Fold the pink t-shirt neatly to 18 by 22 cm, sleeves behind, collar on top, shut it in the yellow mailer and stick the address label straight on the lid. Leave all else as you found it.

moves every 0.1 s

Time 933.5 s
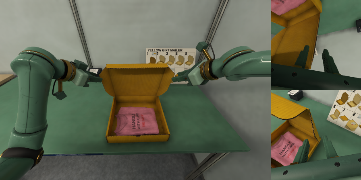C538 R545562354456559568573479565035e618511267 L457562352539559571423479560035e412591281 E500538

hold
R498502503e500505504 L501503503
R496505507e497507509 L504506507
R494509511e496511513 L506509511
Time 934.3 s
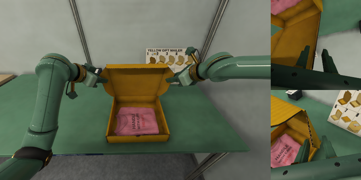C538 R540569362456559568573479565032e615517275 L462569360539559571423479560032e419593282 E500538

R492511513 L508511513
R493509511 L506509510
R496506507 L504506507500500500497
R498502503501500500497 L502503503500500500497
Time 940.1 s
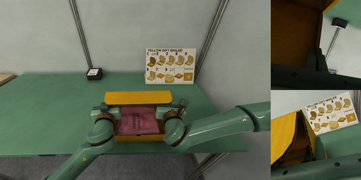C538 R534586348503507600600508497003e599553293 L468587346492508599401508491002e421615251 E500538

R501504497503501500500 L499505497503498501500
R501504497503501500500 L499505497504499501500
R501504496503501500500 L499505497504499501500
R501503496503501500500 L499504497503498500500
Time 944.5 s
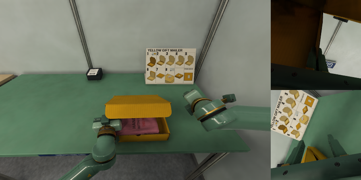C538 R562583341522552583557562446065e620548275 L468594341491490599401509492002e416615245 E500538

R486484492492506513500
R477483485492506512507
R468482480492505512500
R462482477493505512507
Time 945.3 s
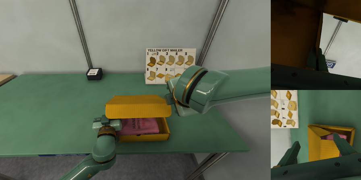C538 R533570325511575566524562425085e602529290 L468594341491490599401508492002e416615245 E500538

R455500489493504511500
R455507493494504510503
R455515496494504509500e463506517
R456521497495504509500e463515516
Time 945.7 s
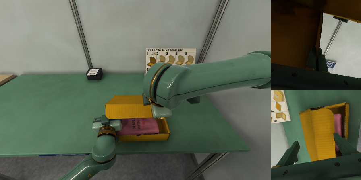C538 R514575322504582557510557418088e586526298 L468594341491490599401508492002e416615245 E500538

R465526498495503508500e474524513
R476528499496503508500e486526508
R488525504497502505500e496526505
R496519508499500502500e501521502
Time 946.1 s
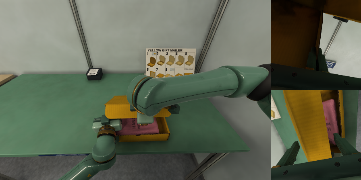C538 R505585322499585553502553415088e578535302 L468593341491490599401509492002e416615245 E500538

R500512507
hold
hold
hold
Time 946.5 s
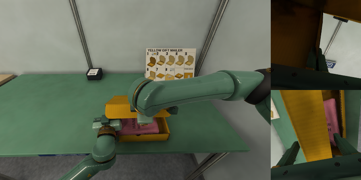C538 R505587324499585553502553415088e578539302 L468594341491490599401509492002e416615245 E500538

L500500500500500500526
hold
hold
hold
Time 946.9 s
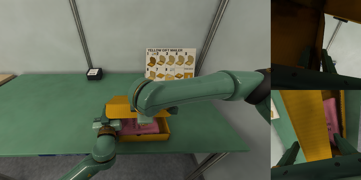C538 R505587324498585553503553415088e579539302 L468594341491490599401508492028e416615245 E500538

L500500493
L500501479
L500503466
L500503459
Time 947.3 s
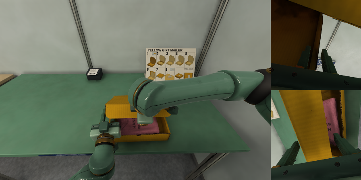C538 R505587324498585553503553415088e579539302 L468595331491490599401509492028e415616239 E500538

L497503463500499500503
L493502478498500500500
R500500500 L481500492496500500500
L462499501494500500500
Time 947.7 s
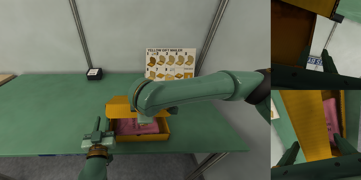C538 R505587324498585553503553415088e578539302 L462595324491495599401508491031e410615230 E500538

R500501498 L453498506492500500503
R499503496 L457497509491501500500
R500506495 L469496516488501500507
R500510493 L482495528485500501500
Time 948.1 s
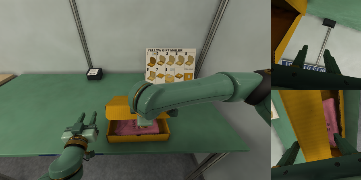C538 R505589322498585553502553415089e579540302 L446595329493510599401507492041e396608230 E500538

R501510494 L492495529486501501500
R501505497 L498498516
hold
L500499499
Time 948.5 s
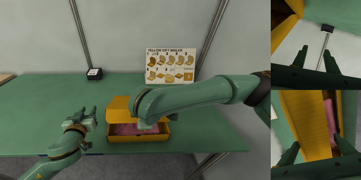C538 R505591321498585553503553415089e578541302 L445594336493519598400505492041e396607238 E500538

hold
hold
R500505497 L498499519493500500507
R500510494 L498499538486501500514
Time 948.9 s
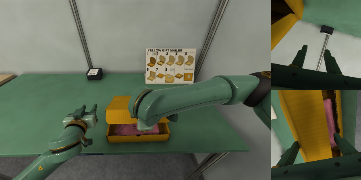C538 R505592321499585553502553415089e578541302 L445593341493526596400505492055e397607241 E500538

R500513493 L501500543484501500500
R500513494 L506503537485501500507
R500513493 L514504533486501500500
R500513494 L522506532487502500507
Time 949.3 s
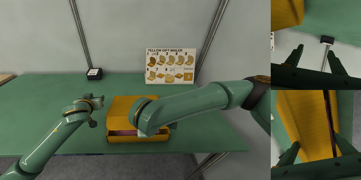C538 R505597318499585553502553415089e578544302 L449595357495545589400503493069e405604260 E500538

R500513494 L529507532487502500500
R500513495 L534508531487501500507
R501513495 L539509529487501500500
R501513495 L542509526488501500505
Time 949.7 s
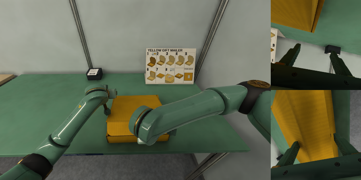C538 R505603316498585553503553415089e577548302 L463599370497561579400502494081e421600276 E500538

R500510496 L542509524489501500500
R500506498 L539509522490501500503
R500503499 L540509520491501500500
L543509518492501500504
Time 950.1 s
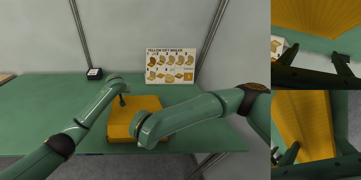C538 R505605315498585553502553415089e577550302 L481603380497572569400501496088e438591288 E500538

L543510516493501500500
L539511516494501500500
L529516517495501500500
L519519517496501500500
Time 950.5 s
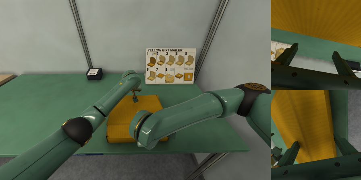C538 R505605315498585553502553415089e577550302 L495609387498578562400500497088e453578294 E500538

L509518513
L504513507
L501508503
R500500499
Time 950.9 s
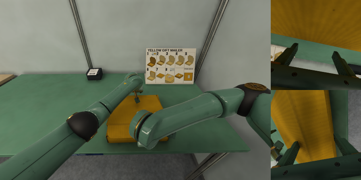C538 R505605315498585553502553415089e577550302 L497614390498579562400500497088e458572295 E500538

hold
hold
L500502498
R500500499500500500497 L500504497
R500500500 L500506497
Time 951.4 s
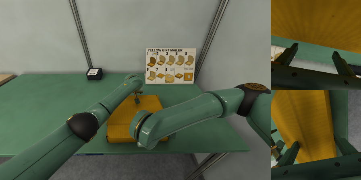C538 R505605315498585553502553415086e577550302 L497615390498579562400500497088e458573295 E500538

R500499501500500500489 L500506497
R500498502 L500504497
R500497504500500500490 L499502498
R500497504 L499501499
